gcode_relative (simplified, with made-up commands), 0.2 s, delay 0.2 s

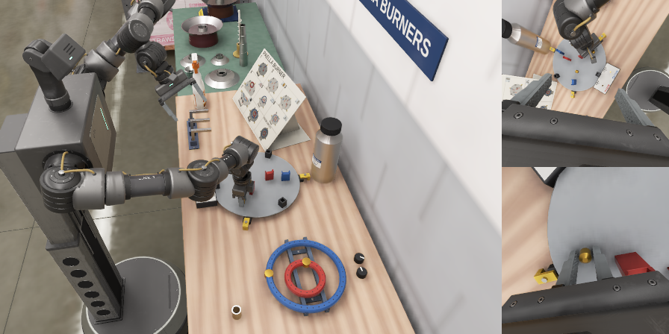R 577 -25 930, 0 0 -100, 41 91 0, 26. L 419 89 1328, 45 -22 -87, -88 -25 -40, 110. Base. Camera 459 -1024 2138, 11 70 -71, 99 -16 -1

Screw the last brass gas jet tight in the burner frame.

T1 G91 G1 X0.6 Y-0.3 Z1.0 A0.1 B0.0 C22.7 S26.1
